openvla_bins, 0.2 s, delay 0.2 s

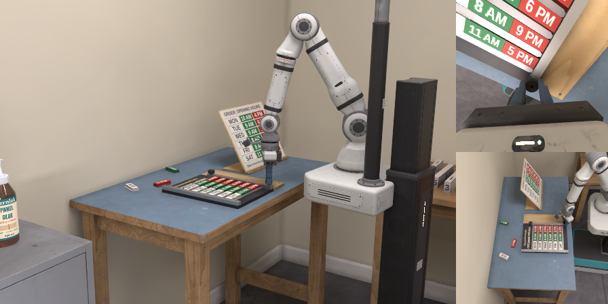R 156 108 2202, 0 97 24, 0 -24 97, 25. Base. Camera 669, 0 -97 -24

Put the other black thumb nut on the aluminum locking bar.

128 128 128 128 128 128 82 128 128 128
